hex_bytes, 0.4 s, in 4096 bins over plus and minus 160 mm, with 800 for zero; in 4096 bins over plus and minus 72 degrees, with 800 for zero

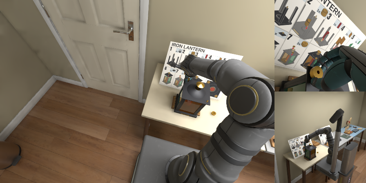R 287 555 458, -2 100 -1, 75 2 66, 17, tips 10 25 104, 20 55 105, 5 55 104. Base. Head 16 56. Camera 748, 0 83 56, 100 0 0

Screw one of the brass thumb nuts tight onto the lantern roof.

7FE7F880180B7FDD11F908058217F2800800800800800800800800800800800
